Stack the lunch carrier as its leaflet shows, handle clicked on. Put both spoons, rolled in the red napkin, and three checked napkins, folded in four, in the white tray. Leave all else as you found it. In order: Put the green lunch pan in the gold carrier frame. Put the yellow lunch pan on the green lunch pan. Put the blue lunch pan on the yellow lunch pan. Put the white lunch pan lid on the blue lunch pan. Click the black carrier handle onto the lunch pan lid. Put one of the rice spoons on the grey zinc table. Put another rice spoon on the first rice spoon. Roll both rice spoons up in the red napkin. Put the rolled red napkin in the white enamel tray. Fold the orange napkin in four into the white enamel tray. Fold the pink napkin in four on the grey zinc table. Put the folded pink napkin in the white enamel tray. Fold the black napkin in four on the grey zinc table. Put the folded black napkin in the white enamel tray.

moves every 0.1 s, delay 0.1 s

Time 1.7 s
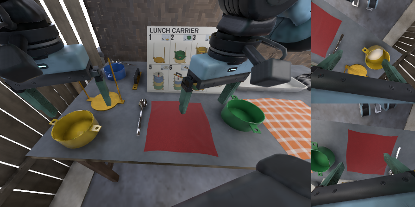C545 R532552297500600500404500472110e607516297 L456549291499600500404499472110e393508250 E483545

hold
E490498
E466493
E433485
E400478
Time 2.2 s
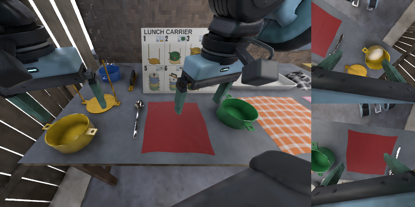C544 R524553300500600500408500461110e598516309 L450549286499600499408499461110e392508237 E477544

E377472
E368471
E378473
E402478
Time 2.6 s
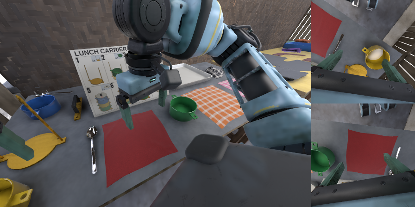C538 R489555302500600500435500424110e552518343 L429552256500600499435499424110e399511187 E450538

E438486
hold
hold
hold
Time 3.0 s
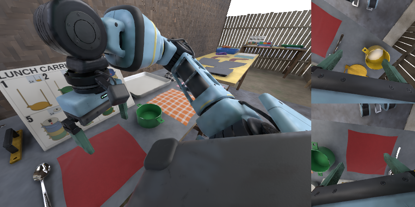C535 R470556295500600500458500409110e519520353 L424553235500600499458499409110e414512160 E434534

hold
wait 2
R505504517500505500486
R510508535500510500473
R513510543500512500500
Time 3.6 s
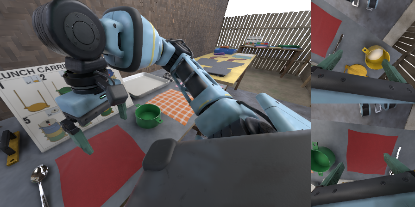C534 R471558300500600500454500411097e524523356 L424553235500600499459499409110e415512160 E434534

R512510542500512500479
R512510541500512500500
R512510541500512500486
R511511539500512500500e531512503
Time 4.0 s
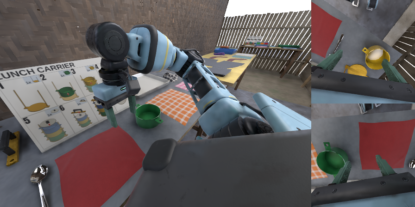C535 R476562318500600499439500421062e540531359 L424553235500600499459499409110e415512160 E434534

R510512535501511500494
R507515528501507500500
R505519523500504500495
R504521518500503500500
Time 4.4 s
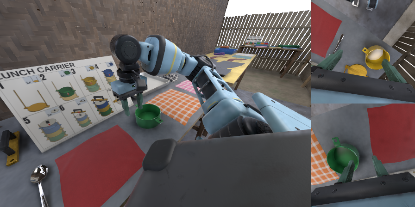C535 R480568332500600500429500430044e549536360 L424553234500600499459499409110e414512160 E434534

R503521514
R502513508501501500500
hold
hold
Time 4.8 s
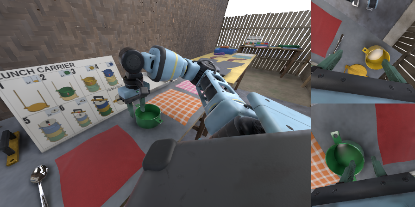C535 R481575337500600500427500432044e553539360 L424553234500600499459499409110e415512160 E434534

hold
hold
R499510500500500500493
R499521500500500500485
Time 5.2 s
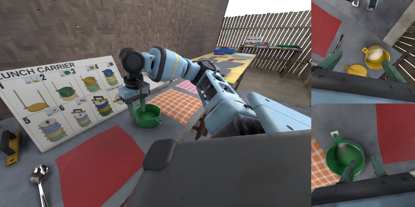C535 R481576337500600500427500432042e553539360 L424553235500600499459499409110e414512160 E434534

R499526500
R499524500500500500496
R499521500
R500517500
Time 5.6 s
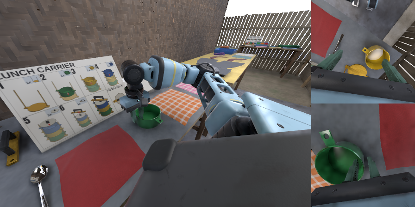C535 R480587337500600500427500432025e554542360 L424553234500600499459499409110e415512160 E434534

R500510500
hold
hold
R500500500500500500474
hold
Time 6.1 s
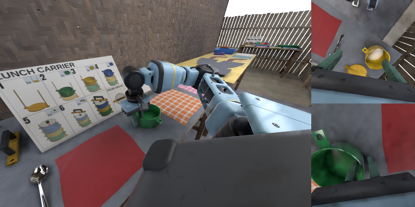C535 R480589337500600500427500432025e554542360 L424553234500600499459499409110e414512160 E434534

hold
hold
hold
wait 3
R500489500
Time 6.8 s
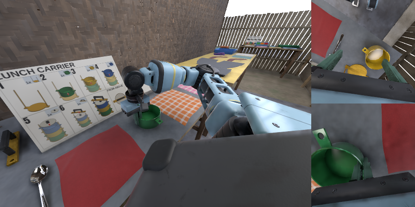C535 R480589337500600500427500432004e554542360 L424553234500600499459499409110e414512160 E434534

R500478499
R499469496500496500500e495489499
R499466493500492500500
R498464491500490500500
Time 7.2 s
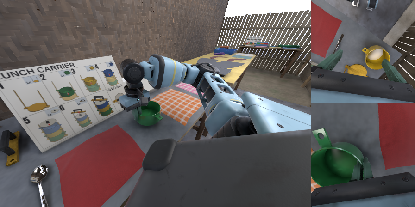C535 R480580336500600500430500429004e552539360 L424553235500600499459499409110e414512160 E434534

R498465491500490499500
R498465491500490499500
R499467491500490500500
R499480494
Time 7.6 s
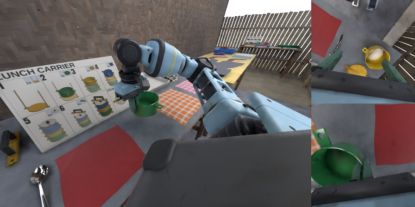C535 R479565332500600499441500419004e547534360 L424553235500600499459499409110e414512160 E434534

R500493498501498500500
hold
hold
R500499500
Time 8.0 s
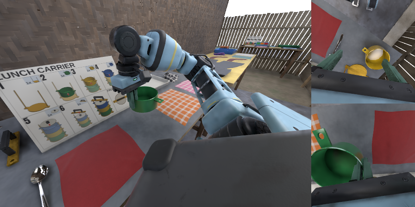C535 R479561331500600500444500417004e546534360 L424553235500600499459499409110e414512160 E434534

R500496500 L500496500e497505502
R500489500e497497500 L501490500e494508505
R500483500e495495500 L501483499e495504506
R500478500e493492500 L500478499e497500506
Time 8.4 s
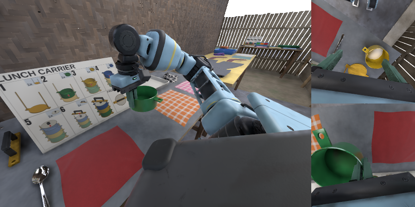C535 R478561332500600500444500417004e544536360 L424553235500600499459499409110e412517162 E434534

R501476500e493491500 L500476500e498498507
R500479500e495490500 L500480500e499494505
R500480500e496488499 L500481500500500501500e500490504
R500479500e497485499 L500480500e500488503
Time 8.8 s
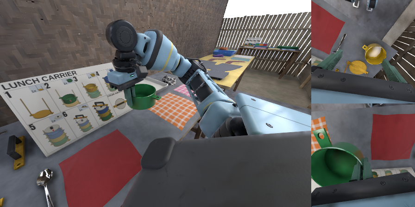C535 R476559332500600500444500417004e540539361 L422551236499600499459499409110e410523165 E434534

R500478500501500500500e499482499 L500479500e501487503
R500479500e500480499 L500479500e501488503
R500480500e501481499 L500481500e501488503
R500480500e501481499 L500481500e501487502
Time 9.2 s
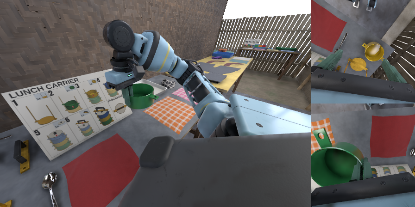C535 R474559333500600500444500417004e537540361 L420551237499600500459499409110e408526167 E434534

R500479500e501479499 L500479500e501486502
R500477500e501477498 L500477500e501484503
R500476500e500476499 L500477500e502484504
R500478500e501478498 L500479500e502486503
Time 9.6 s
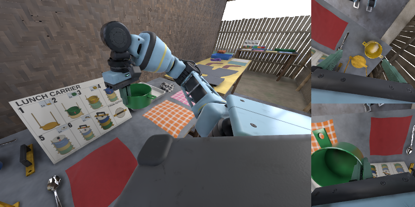C535 R472559335500600500444500417004e535540362 L417551238499600499459499409110e406529170 E434534

R500482500e501482498 L499482500e502486502
R500488500e502485499 L499489500e502488499
R499494501500500499500e502489499 L499496500500500499500e501492498
hold
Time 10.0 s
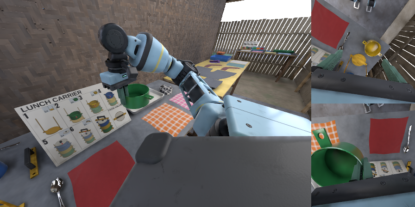C535 R469561336500600500444500417004e533541362 L415553239499600499459499409110e405532171 E434534

R500500500
hold
hold
hold
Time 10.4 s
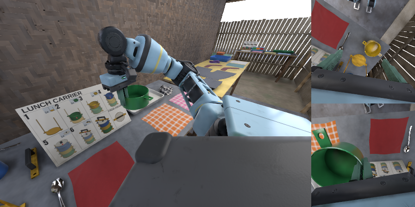C535 R469562336501600500444500417004e533541362 L414554239500600499459499409110e405532170 E434534

E510502
E533506
E566511
E599517
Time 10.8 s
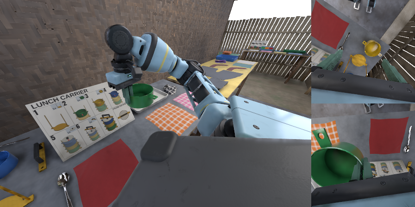C535 R477561338501600500438500421004e543540360 L415553245500600499452499412110e401532178 E438535

E626522
E642525
E647525
E639524
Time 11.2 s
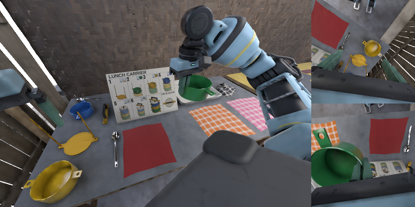C541 R536559335500600500407500463004e604538321 L436551286500600500415499448110e389530235 E468540

E619521
E589516
E554509
hold
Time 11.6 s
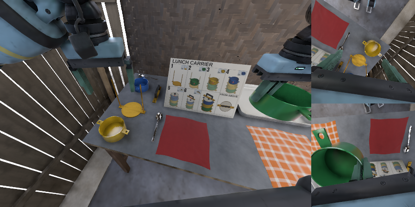C546 R584557304500600500401500514004e636536258 L473549311499600500400499497110e408528290 E498546

hold
hold
hold
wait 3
B502503498
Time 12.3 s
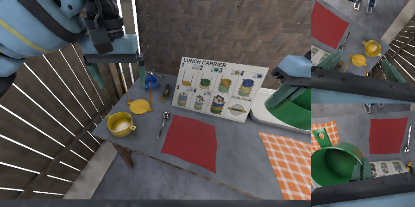C546 R587557301500600500402500517004e637536254 L476549312499600500400499501110e410528293 E500546

B505507493
B508513488
B512518484
B515523480
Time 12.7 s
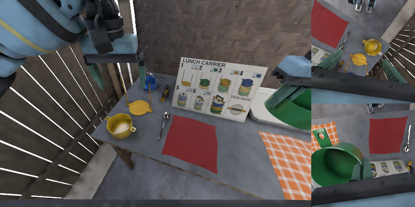C546 R587557302500600500402500517004e637536254 L476549312499600500400499501110e409528293 E500546

B518527476
B520530472
B522532470
B524534469
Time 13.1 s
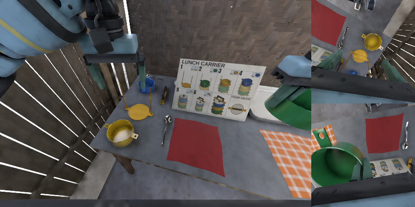C546 R587557301500600500402500517004e637536254 L476549312499600500400499501110e410528293 E500546

B525536467
B525536466
B524536467
B524535468
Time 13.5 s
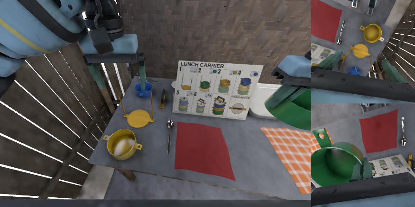C546 R587557301500600500402500517004e639536254 L476549312499600500400499501110e411528291 E500546

B523533470
B521530472
B518527475
B515523478
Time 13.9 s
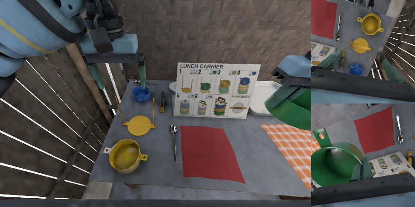C546 R587557301500600500402500517004e637536253 L476549312499600500400499501110e410528293 E500546

B512519483
B509514487
B506509492
hold
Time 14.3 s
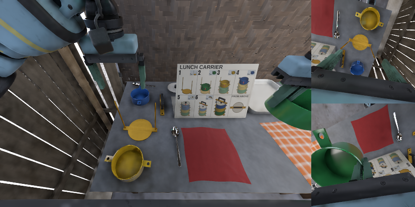C546 R587557301500600500402500517004e638536253 L476549312499600500400499501110e410528293 E500546

hold
hold
hold
hold
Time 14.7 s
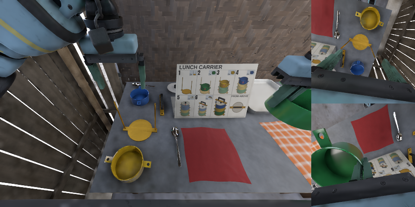C546 R587557301500600500402500517004e637536254 L476549312499600500400499501110e410528293 E500546

R487500500500493500500 L486502503e486494493
R475500500500486500500e493487511 L474502506e474488485
R468499500500484499500e490481512 L468502507e469485482
R468498499500484499500e489480512 L468503506e471485481
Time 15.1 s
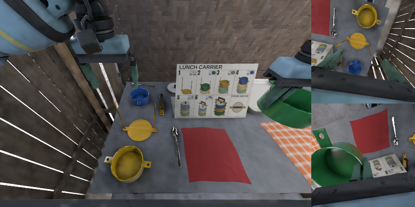C546 R578557302500600500400500501004e635532257 L467550314499600500400499501110e401523288 E500546

R470500499500484500500e488486515 L469503506e473487480
R471500500500484500500e486491517 L469503507e474487479
R470500500500484500500e485492518 L469503507e478490481
R469499500500484500500e484487516 L468502507e479494482
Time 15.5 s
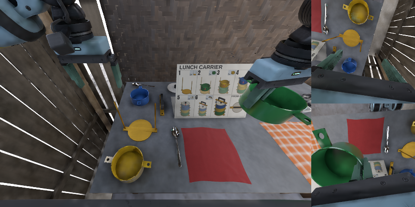C546 R565557301500600500403500478004e629527265 L454551317499600499400499501110e390518280 E500546

R470499500500484500500e483487516 L468502507e481496483
R470499500500484500500e482491518 L468503507e482500484
R470500500500484500500e480494519 L469503507500500499500
R470500500500484500500 L469504507
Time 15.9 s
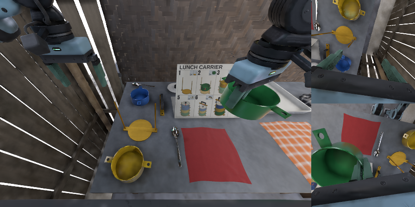C546 R552557301500600500411500455004e621523272 L440553320500600499400500501110e382518274 E500546

R470499500500484500500 L473507507
R469499499500483500500 L477511507
R469500500500483500500 L482514507
R470500500500484500500 L485517507
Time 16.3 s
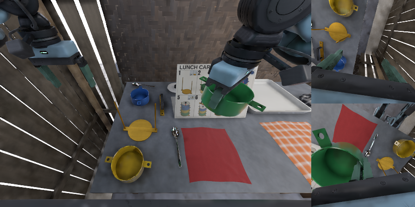C546 R539557301500600499425500434004e611522280 L430557323501600499400501501110e378522270 E500546

R470499500500484500500 L487518507
R469500500501484500500e474495514 L487517506
R468501501501484500500e472494513 L492510503
R466501502500484500500 L497503501
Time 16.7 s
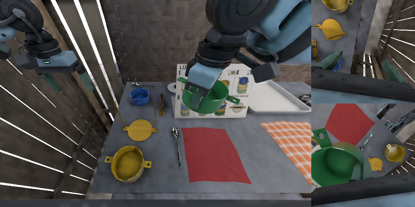C546 R526557301500600500443500418004e600520287 L425563325501600499400501501110e376526269 E500546

R464501502500484500500
R462502503500485500500
R459503504501485500500
R458504505501484500500
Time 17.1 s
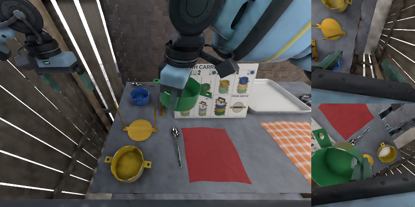C546 R509558303500600499463500407004e584520293 L425563325500600499400500501110e376526269 E500546

R458504506500484500500e459500508
R459505506500484500500e461499505
R462506505501484500500
R464507505501485500500
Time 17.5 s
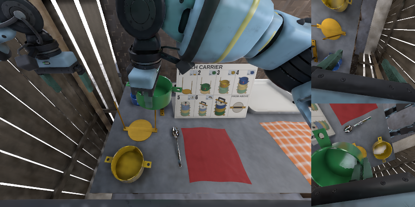C546 R492561305501600499487499401004e567521296 L425563325500600499400500501110e376526269 E500546

R470510505501491501500
R475513504
R482516503
R486520502
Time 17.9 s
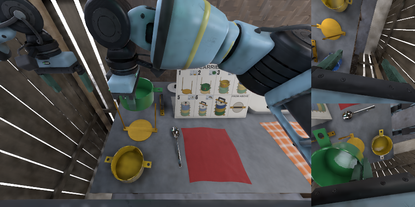C546 R481566307500600500495500400004e556524296 L425563325500600499400500501110e376526269 E500546

R490523501
R494523501500500500500
R497515501
hold
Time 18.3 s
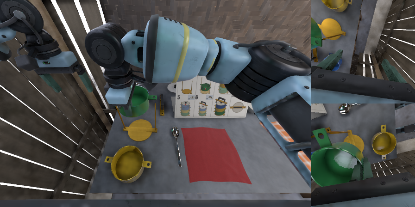C546 R478575307500600499495499400004e554528297 L425563325500600499400500501110e376526269 E500546

hold
hold
hold
R504504500e506498500
R507509499501499500500
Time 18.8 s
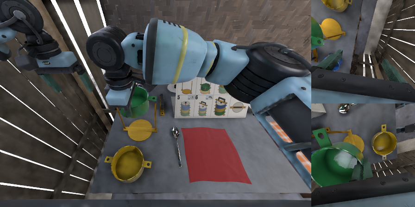C546 R478576307500600500495500400004e554529297 L425564325500600499400501501110e376526269 E500546

R505511500
R502512500
R500512500 L500500500
R500513500
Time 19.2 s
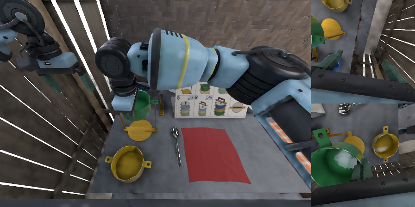C546 R479582307500600500496500400004e556532298 L425564326500600499400500501110e376526269 E500546

R500513500
R500512500
R500507500
hold
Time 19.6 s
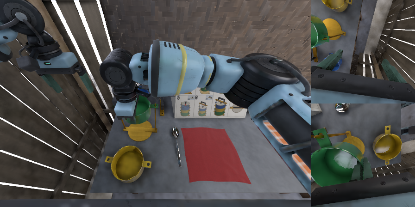C546 R479587307500600500496500400004e556535298 L425564326500600499400500501110e376526269 E500546

hold
R500514500
R500530500
R500538500e499519502
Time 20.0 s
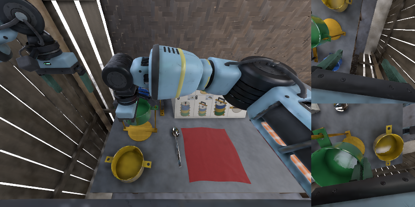C546 R479593307500600500496500400004e556538299 L425564326500600499400500501110e376526269 E500546

R500536501e500517501
R500535500e499518501
R500533500e499517500
R500522499e499512500
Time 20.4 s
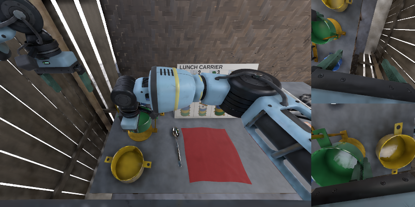C546 R479608307501600500496500400004e556546299 L425563325500600499400500501110e376526269 E500546

R500506500e499502500
hold
hold
hold
hold
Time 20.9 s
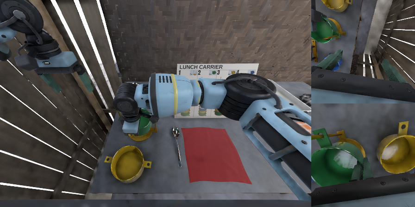C546 R479610307500600500496500400004e556546299 L425563325500600499400500501110e376526269 E500546

Re499493500
R500499500500500500500e498480499
Re496471498
Re495469497
